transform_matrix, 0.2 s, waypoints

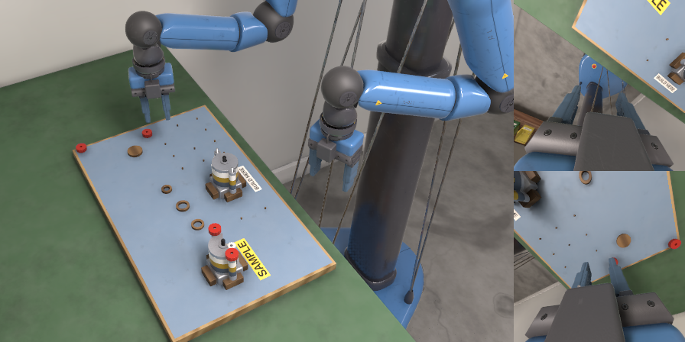R 445 -212 121, -1 1 -100, 95 -31 -1, 35. L 217 169 138, 0 0 -100, 42 -91 0, 67. Base. Camera 779 864 1004, -35 -63 -70, -87 49 0
right matrix: 0.313 0.950 -0.009 0.445 0.950 -0.313 0.007 -0.212 0.003 -0.011 -1.000 0.121; gripper: 0.035
left matrix: 0.907 0.422 -0.002 0.217 0.422 -0.907 -0.001 0.169 -0.002 0.000 -1.000 0.138; gripper: 0.067
base: 0.000 0.000 0.000

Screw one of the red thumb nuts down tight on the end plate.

right matrix: 0.313 0.950 -0.005 0.457 0.950 -0.313 0.000 -0.247 -0.002 -0.004 -1.000 0.085
left matrix: 0.907 0.422 -0.002 0.217 0.422 -0.907 0.000 0.169 -0.002 -0.001 -1.000 0.138
